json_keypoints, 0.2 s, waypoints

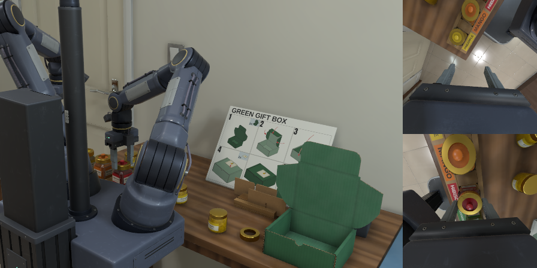R 305 182 101, 0 0 -100, 99 -10 0, 57. L 230 400 241, 0 0 -100, -89 -45 0, 70. Base. Camera -708 -857 686, 78 54 -31, 58 -81 4
{"right": {"points": [305.5, 182.3, 220.6, 266.8, 186.2, 100.7, 343.1, 178.5, 100.4]}, "left": {"points": [230.2, 400.3, 361.2, 190.2, 380.0, 241.2, 270.6, 420.7, 241.3]}, "base": [0.0, 0.0, 0.000]}

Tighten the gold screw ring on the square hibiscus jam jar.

{"right": {"points": [305.1, 182.3, 219.9, 277.7, 200.9, 100.0, 331.5, 164.2, 99.8]}, "left": {"points": [230.1, 400.1, 361.3, 190.1, 379.8, 241.2, 270.6, 420.6, 241.4]}}
